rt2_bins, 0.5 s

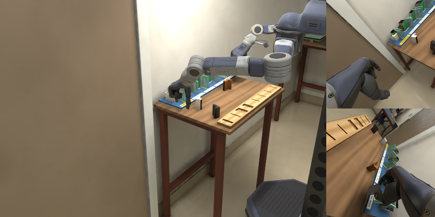R 510 -147 106, 27 -3 -96, 12 99 0, 14, tips 15 25 124, 16 65 125, 7 44 67, -10 40 59, -21 40 54. L 389 538 180, 0 0 -100, -96 26 0, 43, tips 15 -7 125, 15 -86 125, 6 -43 74, -10 -40 66, -21 -39 59. Base. Camera -464 1627 880, 59 -66 -46, -76 -65 -3

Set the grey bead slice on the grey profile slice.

0 141 134 169 126 112 56 255 128 128 128 128 128 128 128 128 126 128 129 127 128 128 127 128 128 128 128 128 128 140 128 128 128 128 128 128 128 128 128 128 128 128 128 128 128 128 128 128
